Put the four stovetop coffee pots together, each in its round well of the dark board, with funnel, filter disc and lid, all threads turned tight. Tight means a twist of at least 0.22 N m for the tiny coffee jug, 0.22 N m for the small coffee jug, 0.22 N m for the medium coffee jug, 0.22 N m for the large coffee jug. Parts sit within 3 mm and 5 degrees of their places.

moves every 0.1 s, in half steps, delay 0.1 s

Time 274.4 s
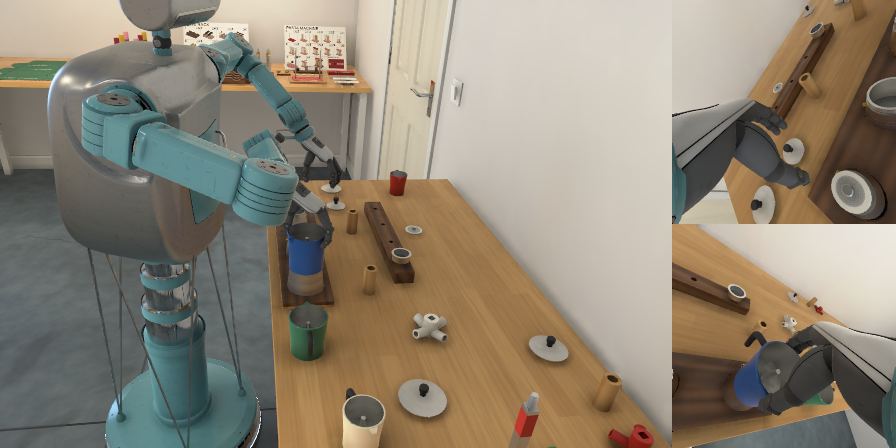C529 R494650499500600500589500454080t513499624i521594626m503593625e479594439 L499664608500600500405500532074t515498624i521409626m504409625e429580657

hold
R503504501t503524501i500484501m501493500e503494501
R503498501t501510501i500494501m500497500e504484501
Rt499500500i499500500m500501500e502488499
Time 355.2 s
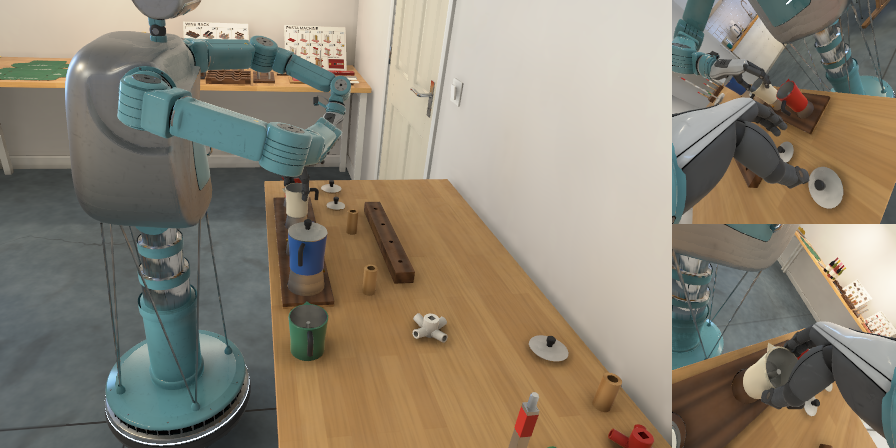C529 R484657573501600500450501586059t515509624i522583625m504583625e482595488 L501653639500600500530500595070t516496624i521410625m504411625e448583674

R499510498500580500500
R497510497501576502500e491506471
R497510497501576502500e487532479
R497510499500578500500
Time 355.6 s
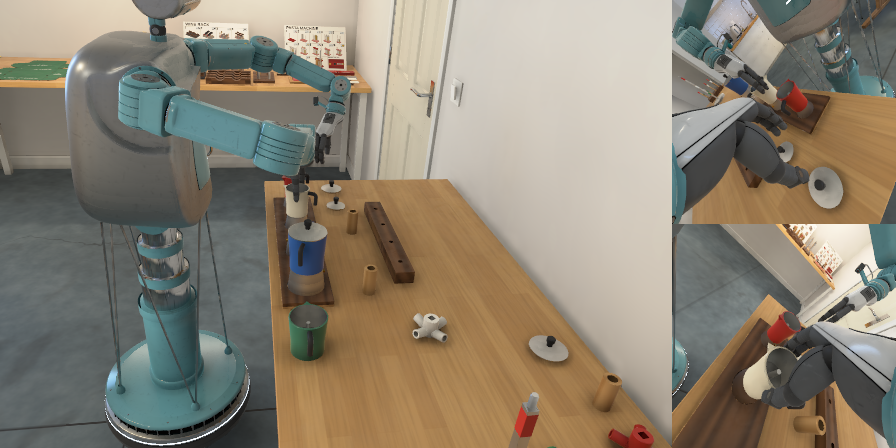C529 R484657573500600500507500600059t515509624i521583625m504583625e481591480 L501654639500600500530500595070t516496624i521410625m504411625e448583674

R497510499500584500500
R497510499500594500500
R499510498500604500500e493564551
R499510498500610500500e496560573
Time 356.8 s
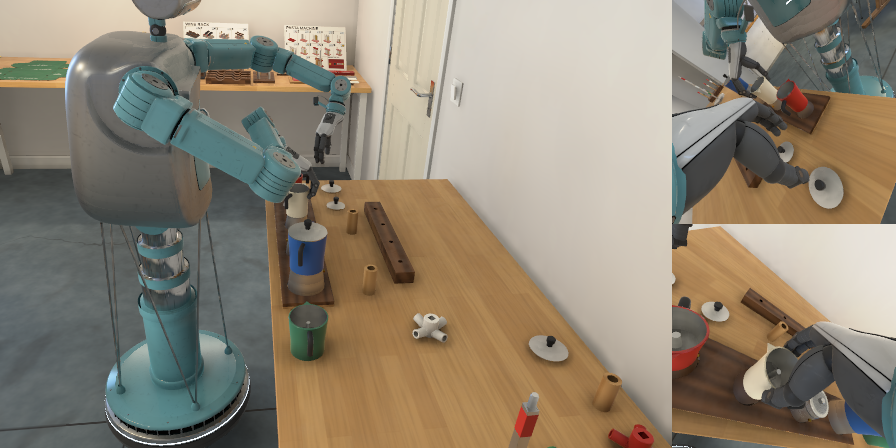C529 R484657573500600500599500487059t515509624i522583625m504583625e475617505 L501653639500600500530500595070t516496624i521410625m504411625e448583674

Rt503520498i499487499m501493499
R498504501t501506500i500496500m500498500e503494503
R498500501t500499500i500501500m500501500e508488504
R498500501t500499500i500501500m500501500e509486501
R498500501t500498500i500501500m500502500e507486502
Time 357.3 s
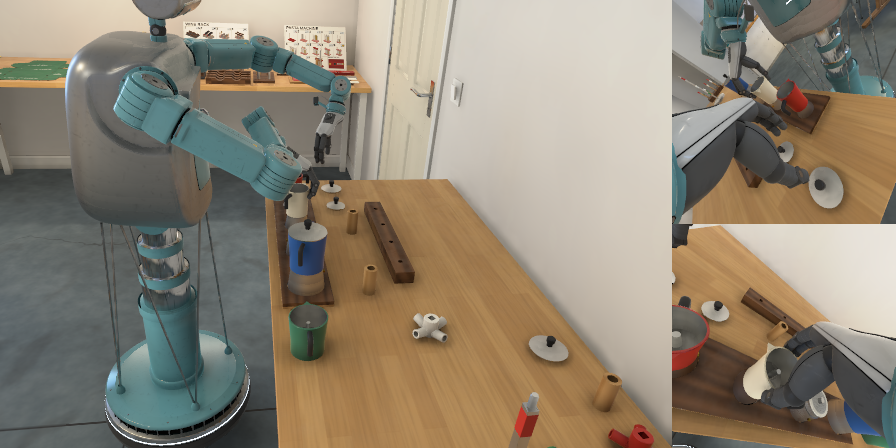C529 R484657573500600500599500487062t515508624i522585625m504584625e476615506 L501654639500600500530500595070t516496624i521410625m504411625e448583674

Rt500498500i500502500m500502500e507484502
R500496500t500494500i500506500m500506500
R500484500t500493500i500509500m500508500
R500472500500498500500i499506500
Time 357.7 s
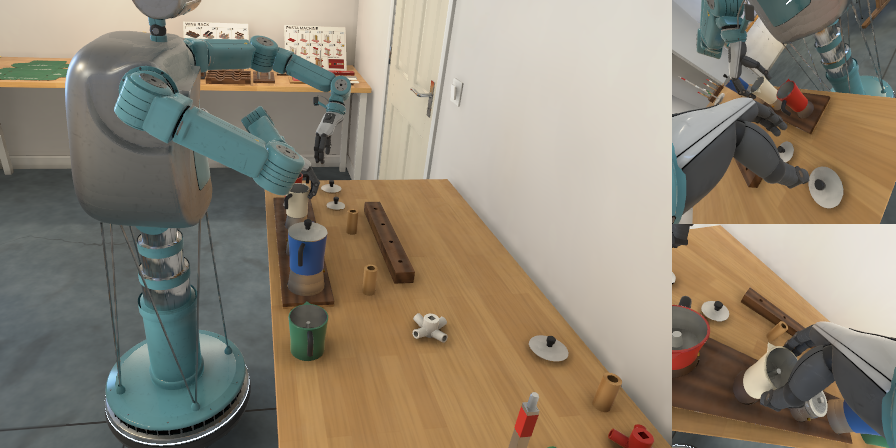C529 R484656573500600500599500487071t515504624i522590625m504589625e477612506 L501653639500600500530500595070t516496624i521410625m504411625e448583674

R499470498500492500500e511478496
R499472498498482501500i500499500
R497482499498466501500
R498492501500446500500
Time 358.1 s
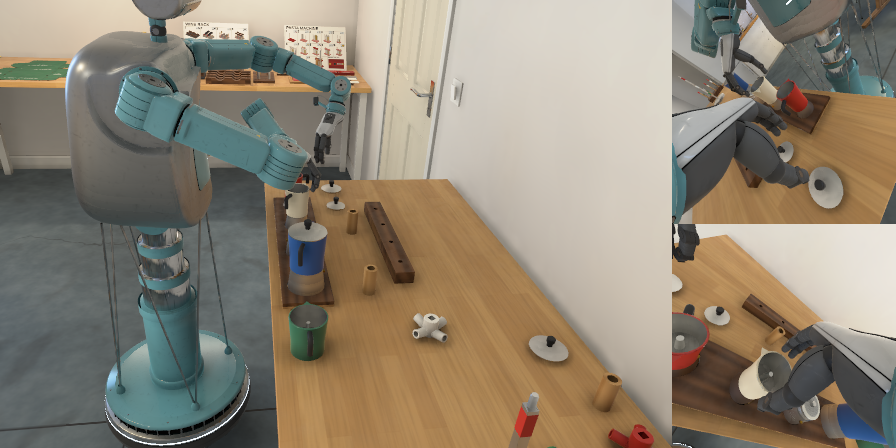C529 R483650573500600499600500497079t515500624i521594625m504594625e480607503 L501654639500600500530500595070t516496624i521410625m504411625e448583674

R500498500500422500500
R499500498501402502500e501458405
R499500498501392502500t500501500
R499500498501392502500
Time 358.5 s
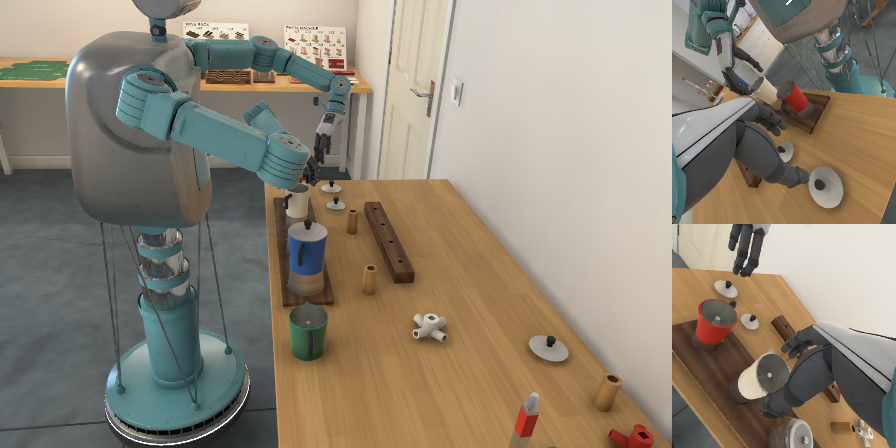C529 R483650573500600499588501548079t515499624i521593625m504594625e480602490 L501653639500600500530500595070t516496624i521410625m504411625e448583674

R499500498501398502500e496452442
R502500499503404501500
R502500499503412501500
R502498499502420499500
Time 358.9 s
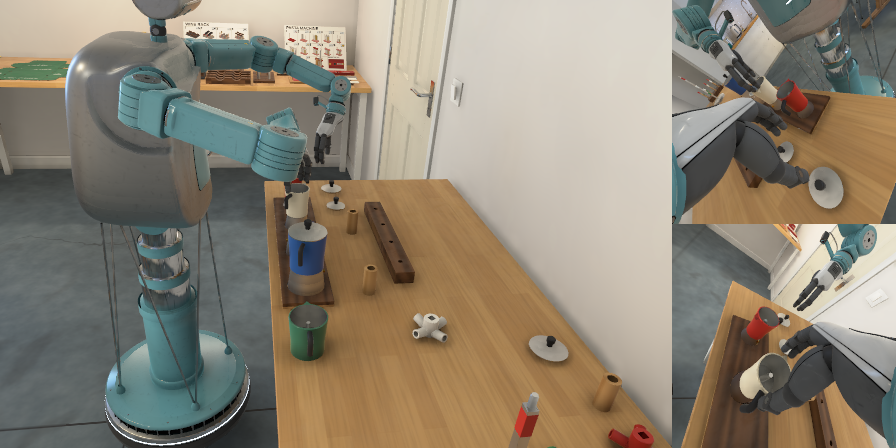C529 R483650572501600498530501595078t515500624i521593625m504594625e480592478 L501654639500600500530500595070t516496624i521410625m504411625e448583674

R503498501500422500500
R503500501500418500500
R503500501501414502500e504540541
R500500500501408502500
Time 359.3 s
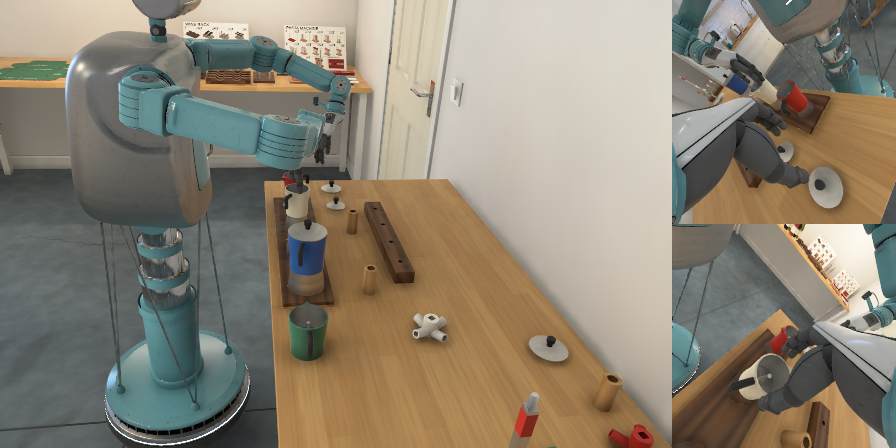C529 R483650572501600499470501596078t515500624i521593625m504594625e481589481 L501653639500600500530500595070t516496624i521410625m504411625e448583674

R497500499500398500500
R498500501499392498500
R501502502500392500500
R501500502500416500500e503490583
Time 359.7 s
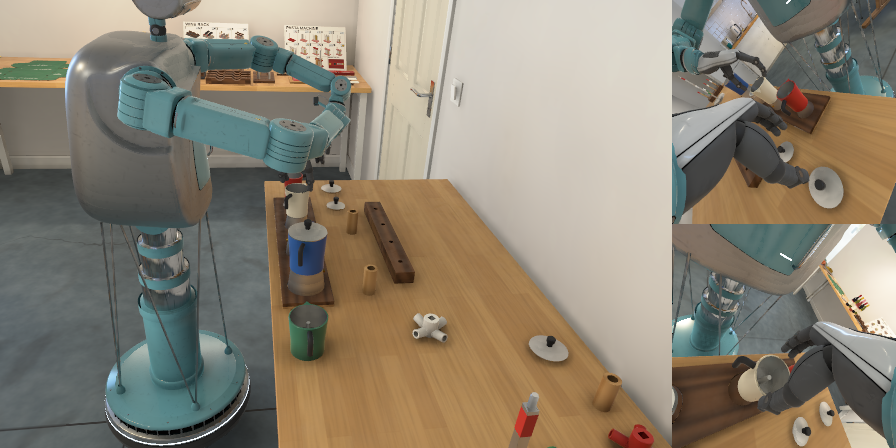C529 R483650572501600501414500551078t515500624i521593625m504594625e483595497 L501654639500600500530500595070t516496624i521410625m504411625e448583674

R500500500499458498500
hold
hold
hold
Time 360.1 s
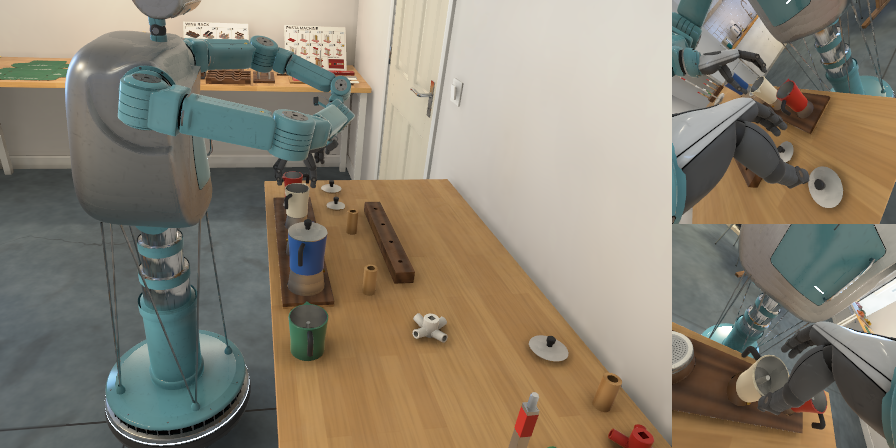C529 R483650573500600501401500514078t515500624i521593625m504594625e483594508 L501653639500600500530500595070t516496624i521410625m504411625e448583674

R503514501t500506500i500495500m501495500
R502528499
R500534500t500505500i500495500m500495500
R500532500t500505500i500495500m500495500
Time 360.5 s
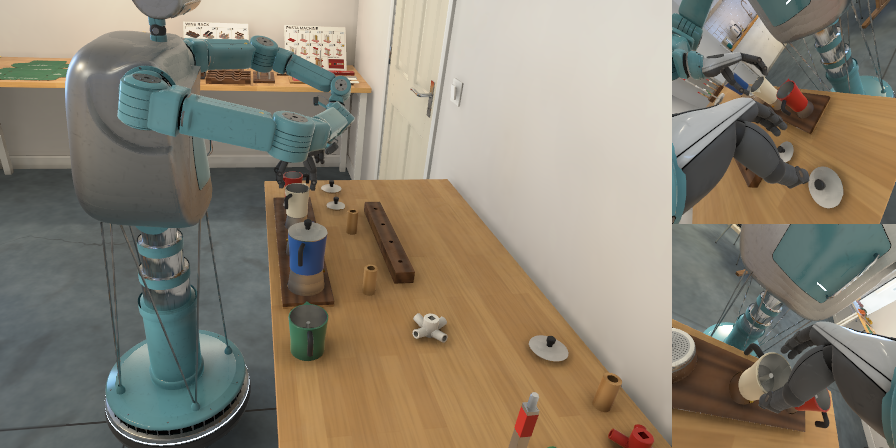C529 R484653573501600501401500515071t515504624i521589625m504590625e483595508 L501654639500600500530500595070t516496624i521410625m504411625e448583674

R500518500t500505500i500495500m500495500
R500506500t500499500i500495500m500495500
Ri499500500m500495500
Rt500506500i500497500m500499500
Rt501517499i500491499m500496499
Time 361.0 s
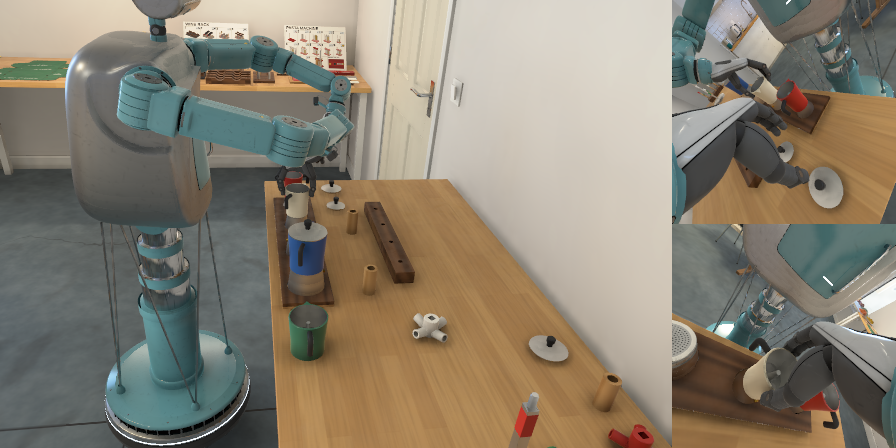C529 R484657573501600501401501515063t515506624i521585625m504584625e482597509 L501653639500600500530500595070t516496624i521410625m504411625e448583674

R500502500500502500500t501527497i500484499m500493499
R500506500500510500500t502527496i499482498m500491498
R500510500500520500500t502528496i499481498m500489499
R500510500500536500500
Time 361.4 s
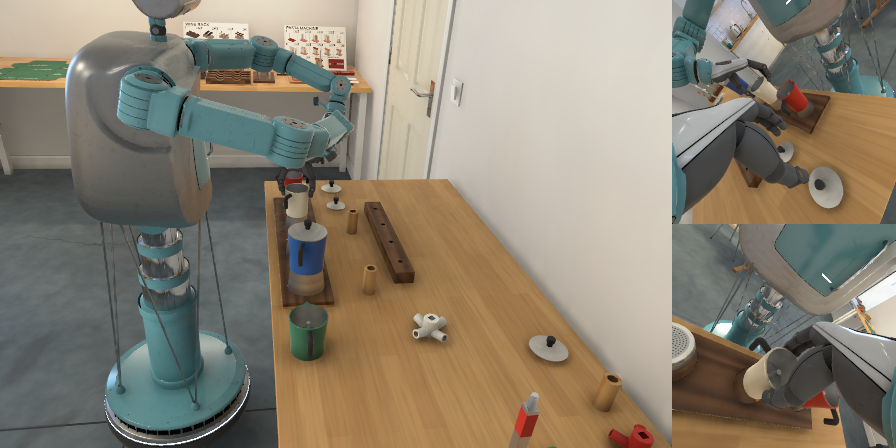C529 R484657573501600501402501520059t515509624i521583625m504583625e482598508 L501653639500600500530500595070t516496624i521410625m504411625e448583674

R500510500500554500500e501506449
R500510500500578500500e497504425
R501510497500596500500e491502411
R501510497500604500500e487496412
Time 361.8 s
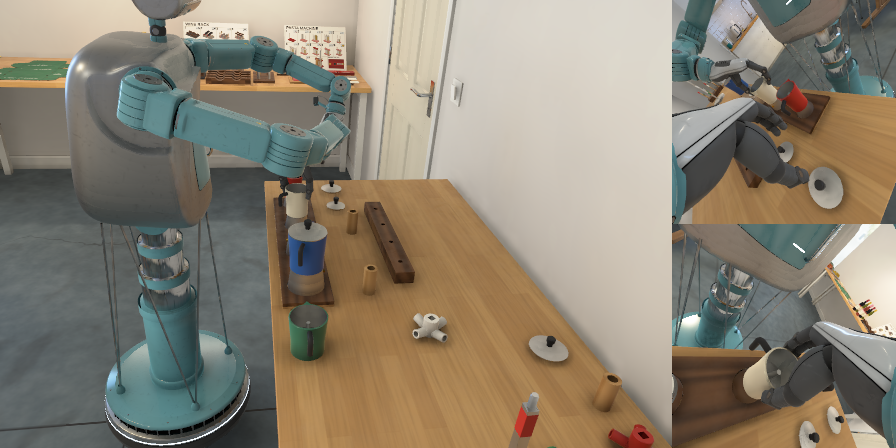C529 R484657573501600500421501562059t515509624i521583625m504583625e482598497 L501654639500600500530500595070t516496624i521410625m504411625e448583674

R501512497500602500500e487488426
R501512497501594502500e488488443
R499512498501588502500e482518457
R497512497501586502500e471560467
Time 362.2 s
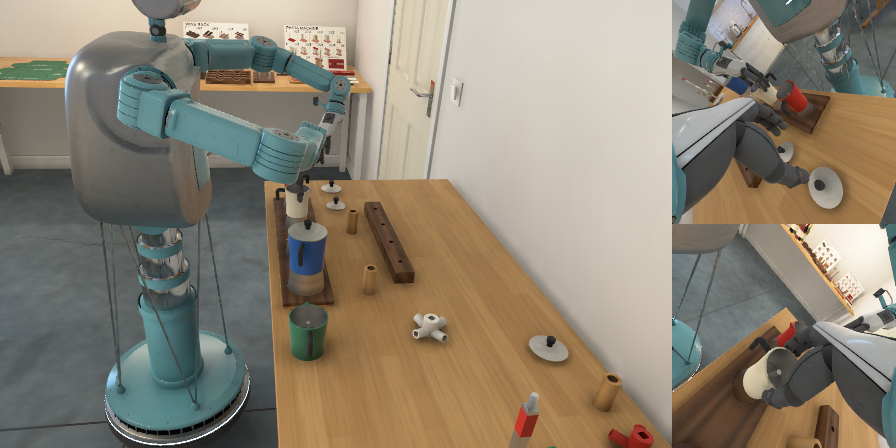C529 R484657573501600500482501598059t515509624i521583625m504583625e480596481 L501654639500600500530500595070t516496624i521410625m504411625e448583674

R499512496500590500500e467574483
R499512498498596501500
R499512498500602500500
R501510497500608500500
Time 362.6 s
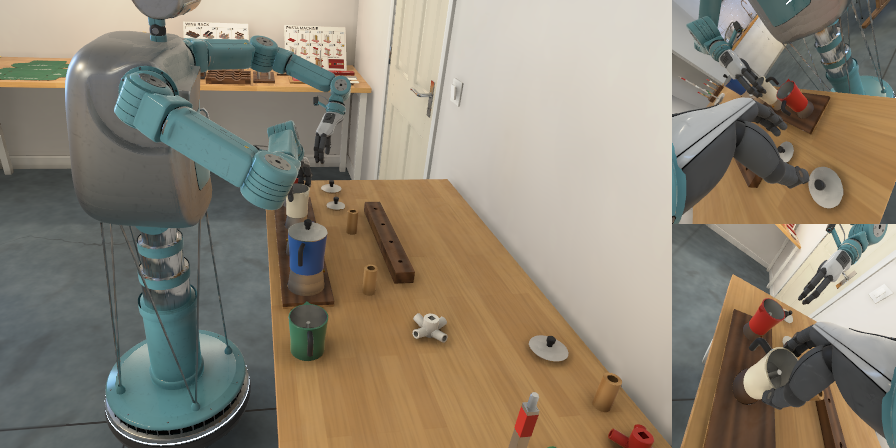C529 R483657573501600499548501588059t514509624i521583625m504583625e475608478 L501653639500600500530500595070t516496624i521410625m504411625e448583674

R501510497500610500500
R499510498500608500500e485554586
R499510496500588500500e487540578
R499510496498566501500t504528496m501490498e486530561
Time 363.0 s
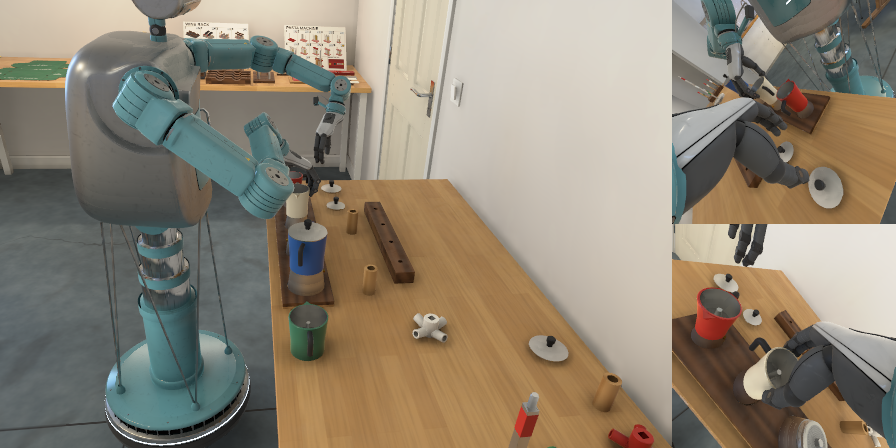C529 R484658573500600500597500523059t514509624i521583625m504583625e471622496 L501654639500600500530500595070t516496624i521410625m504411625e448583674

R499510496498556501500e485524553
R497510499498552501500e507492548
R497510499498538501500e527462533
Re519470515
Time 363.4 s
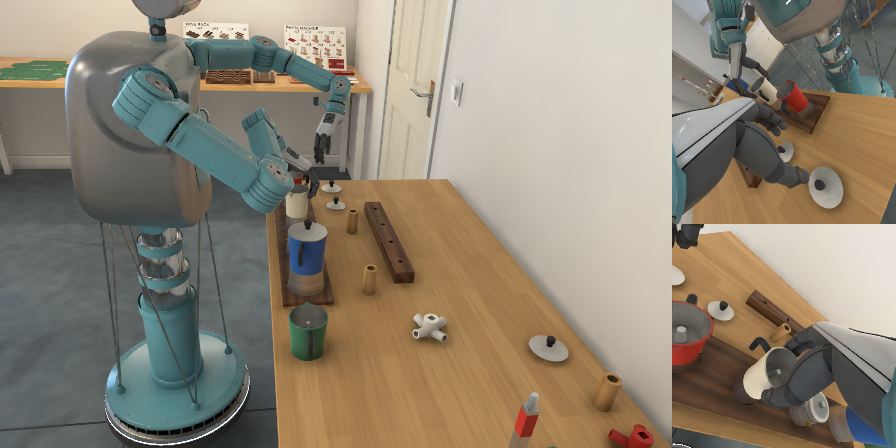C529 R484658573500600500599500490059t516509624i522583625m504583625e471623504 L501654639500600500530500595070t516496624i521410625m504411625e448583674

hold
hold
Rt502527497
R497504499t501513499i499491499m500495499
R497500499t500499500i500501500m500500501
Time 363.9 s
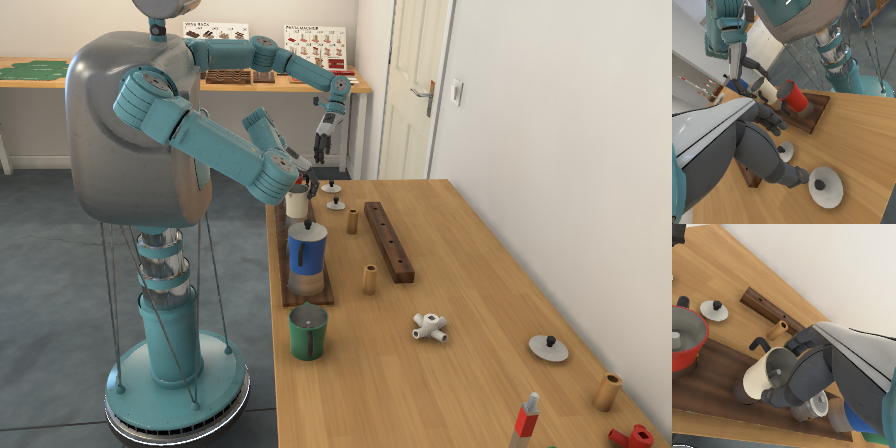C529 R484658573500600500599500486059t516509624i522583625m504583625e474618506 L501654639500600500530500595070t516496624i521410625m504411625e448583674

R499500498m500501500
R499500498500502500500t500499500i500501500m500501500
Rt500498500i500501500m500502499
R498496501t500497500i500503500m500503500e507490502
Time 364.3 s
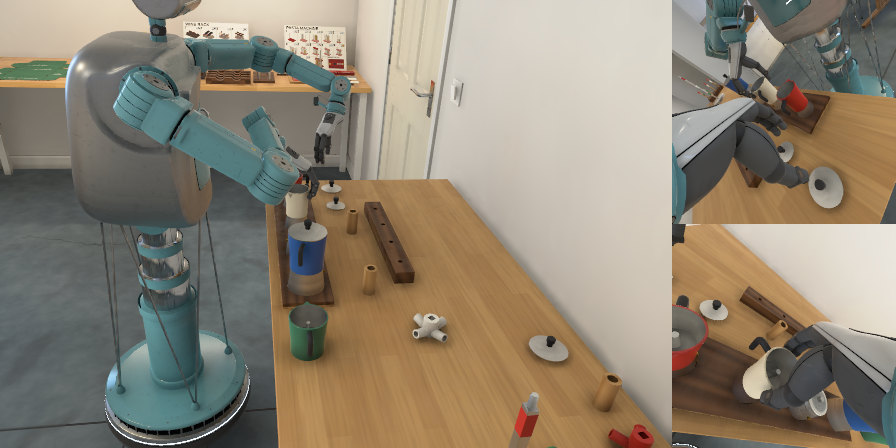C529 R484657573500600499599500485064t516507624i522586625m504585625e474619506 L501654639500600500530500595070t516496624i521410625m504411625e448583674

R500486500t500492500i500509500m500509500e516472503
R500474500500498500500t499494500i499509500e522460503
R500470500500492500500i499505500m500505500e522456497
R497472499500482500500i499500500m500501500e517464488
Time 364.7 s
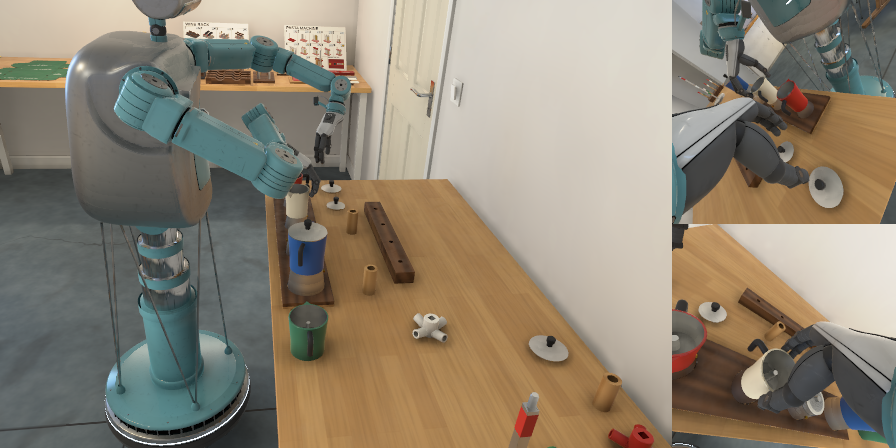C529 R483654573500600499599500487079t515500624i521595625m504593625e478611506 L501654639500600500530500595070t516496624i521410625m504411625e448583674

R499480498500466500500e514472470
R499490498500448500500i500499500e510474453
R499498498500424500500e508468426
R500500500500404500500
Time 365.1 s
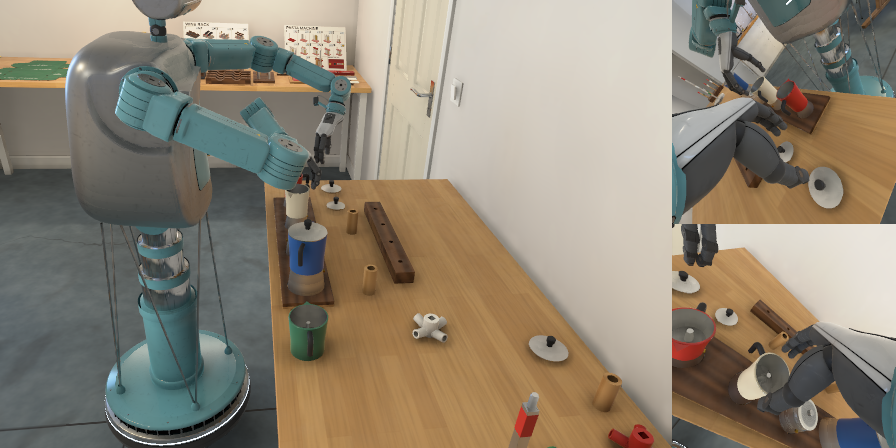C529 R483650573500600499598500518079t515500624i521594625m504594625e480605496 L501653639500600500530500595070t516496624i521410625m504411625e448583674

R499500498501394502500
R499500498501392502500e493452418
R500500500500396500500
R500500500500402500500
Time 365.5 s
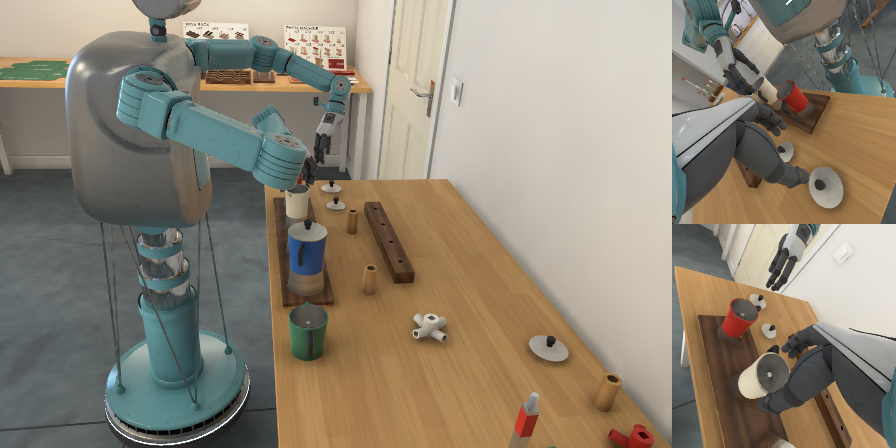C529 R483650572500600498565501576079t515500624i521594625m504594625e480598482 L501653639500600500530500595070t516496624i521410625m504411625e448583674

R502500499501412502500
R504500499503420501500
R504500501503422501500
R503500501500418500500
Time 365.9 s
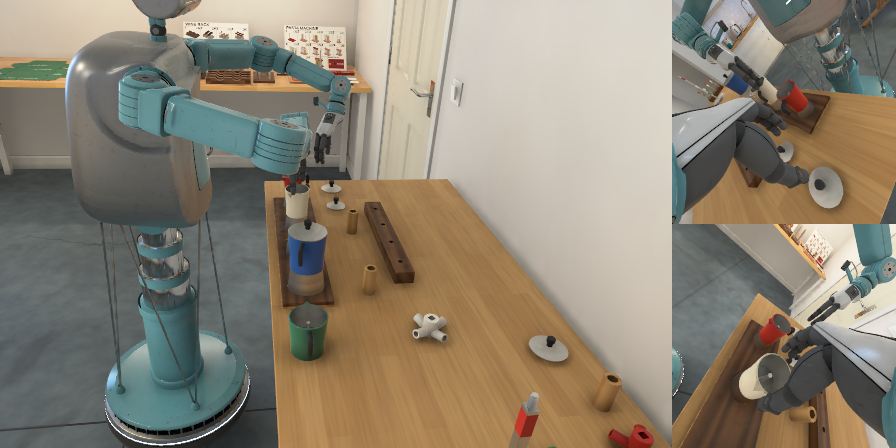C529 R483650572501600499503501600079t515500624i521594625m504594625e480589478 L501654639500600500530500595070t516496624i521410625m504411625e448583674

R501498502500416500500e508528539
R498498501501410502500
R498500501500400500500
R499500503500392500500
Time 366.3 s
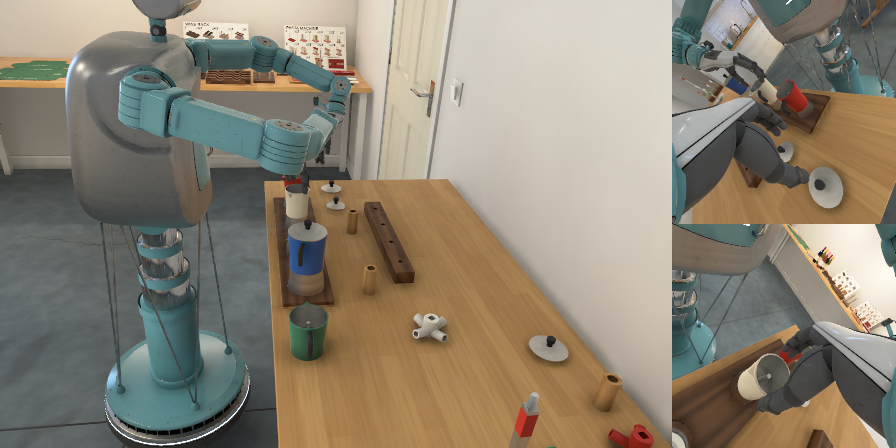C529 R484650572501600500436500577079t515500624i521594625m504594625e483594490 L501654639500600500530500595070t516496624i521410625m504411625e448583674

R500500500500390500500e509496602
R500500500500412500500
R500500500499454498500
hold
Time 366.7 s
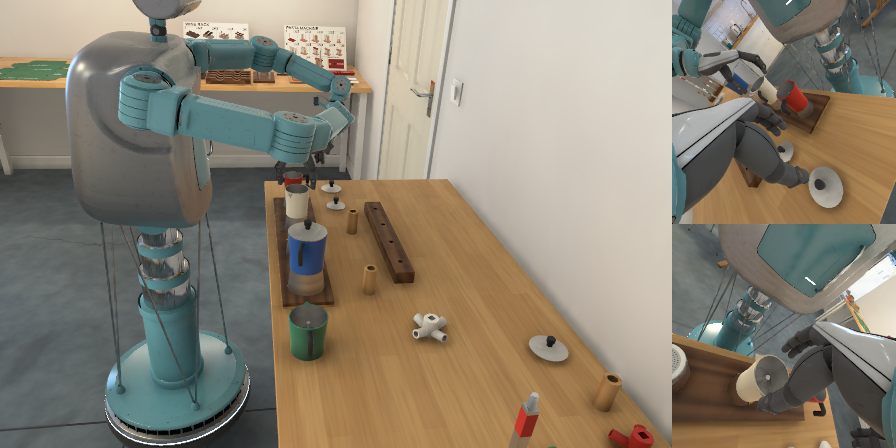C529 R483650572500600501402499522079t515500624i521594625m504594625e484593505 L501654639500600500530500595070t516496624i521410625m504411625e448583674

hold
hold
R503522501t500506500i500495500m500495500
R503544501
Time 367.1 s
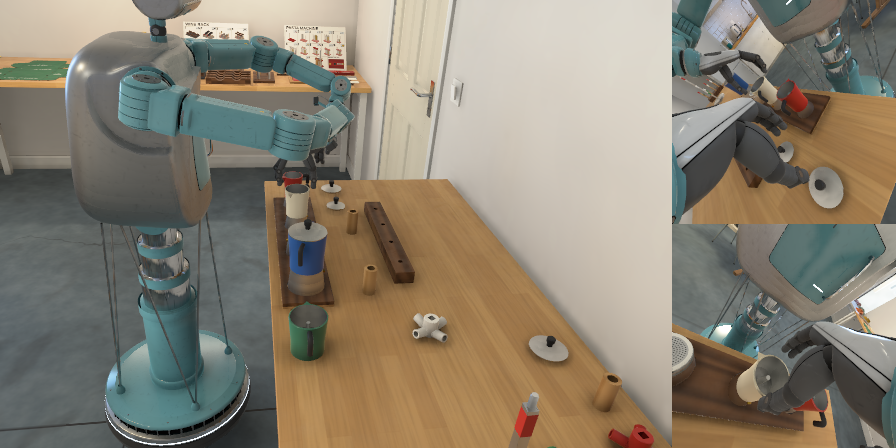C529 R483650572500600501401500516079t515500624i521594625m504594625e483594507 L501654639500600500530500595070t516496624i521410625m504411625e448583674

R503558501i500495500m500495500
R500558500t500505500i500495500m500495500
R500548500t500505500i500495500m500495500
R500534500t500505500i500495500m500495500e496510508
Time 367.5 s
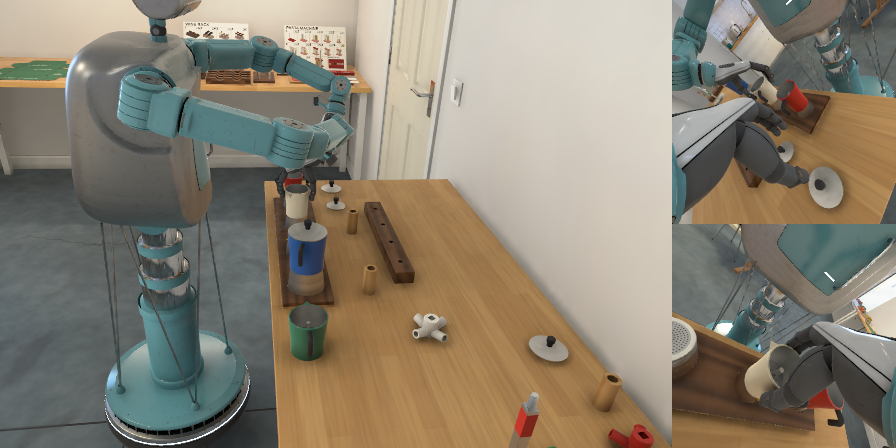C529 R484662572500600501401500516065t515507624i521586625m504587625e482600509 L501654639500600500530500595070t516496624i521410625m504411625e448583674

R500518500t500505500i500495500m500495500
Rt500499500i500495500m500495500
Rt500499500i501500500m500495500
Rt500508500i500496500m500498500
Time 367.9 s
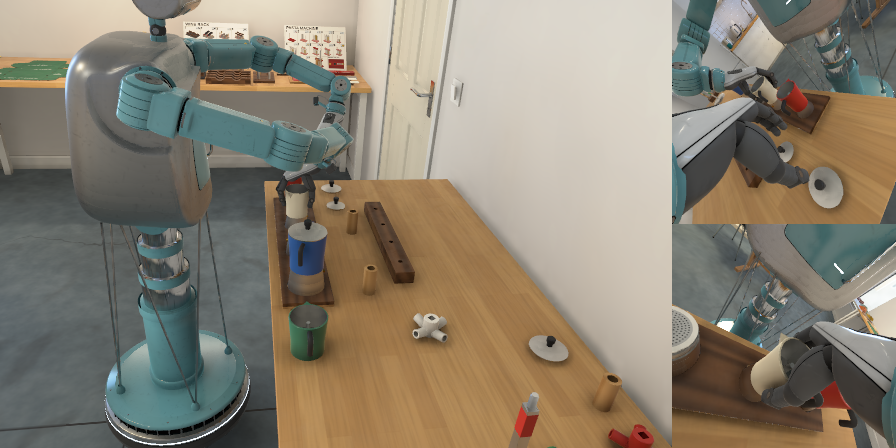C529 R484665573500600501401500516058t515509624i521582625m504581625e481601510 L501654639500600500530500595070t516496624i521410625m504411625e448583674

Rt501524498i500487499m500495499
Rt503537492i499478496m500490497
R500506500500510500500t503539490i499476495m500487496
R498510501500520500500t503539490i499474495m501485497
R497514499500536500500m501486497
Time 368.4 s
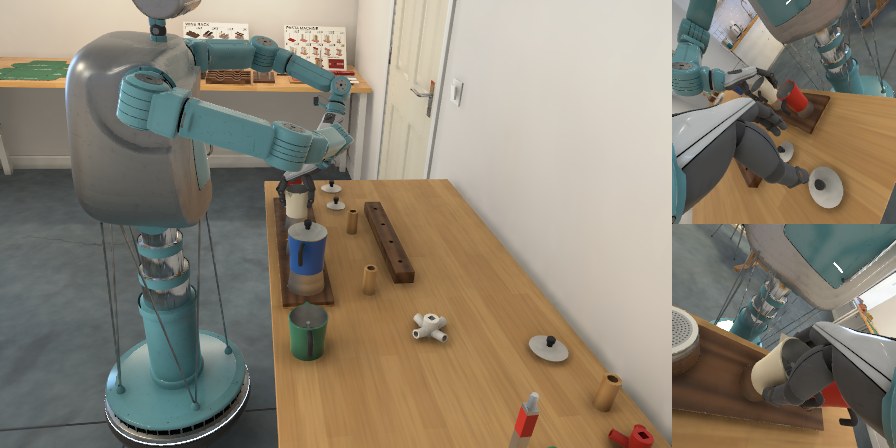C529 R484666573501600501402500519053t516512624i521581625m504581625e481601509 L501654639500600500530500595070t516496624i521410625m504411625e448583674

R497520499500552500500
R497524499500576500500e493514427
R497530499500594500500e489510413
R497534497500600500500e486508416
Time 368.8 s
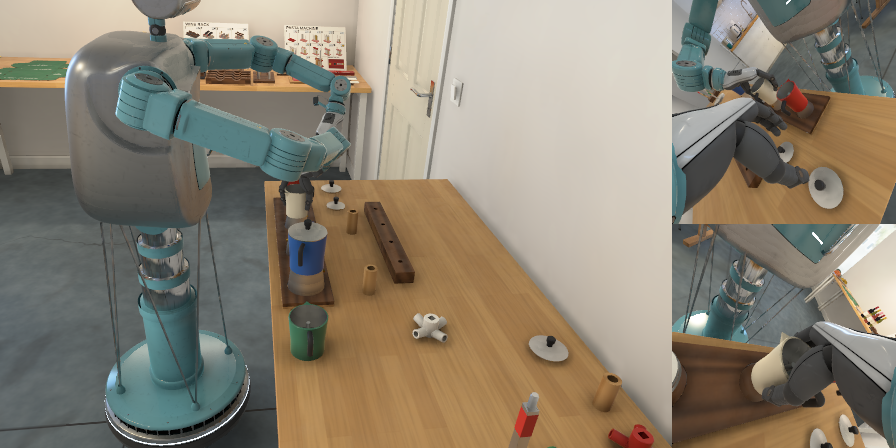C529 R484666573501600500417501555053t516512624i521580625m504580625e481602498 L501653639500600500530500595070t516496624i521410625m504411625e448583674

R497536497501598502500e486502429
R497536497501590502500e487502447
R496536495501580502500e483516461
R494534495501576502500e478536469
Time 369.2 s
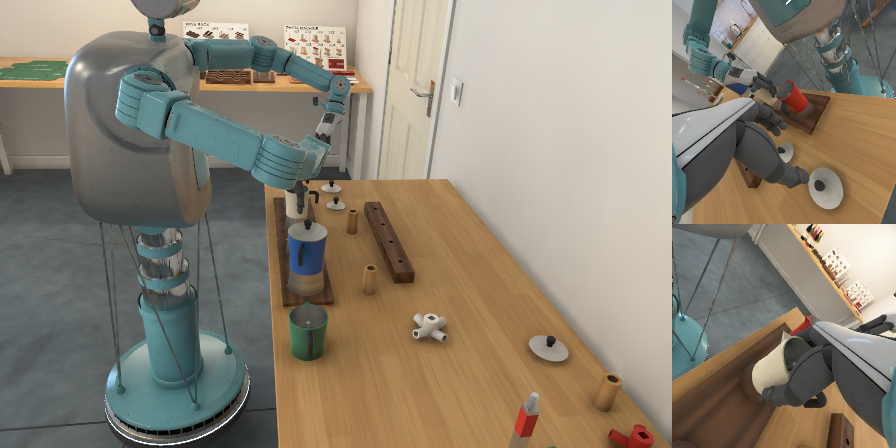C529 R484667573502600500473501596052t516512624i521579625m504579624e480600483 L501653638500600500530500595070t516496624i521410625m504411625e448583674

R494534495499578503500
R494534495499582503500
R494534495498590501500
R496534495498598501500
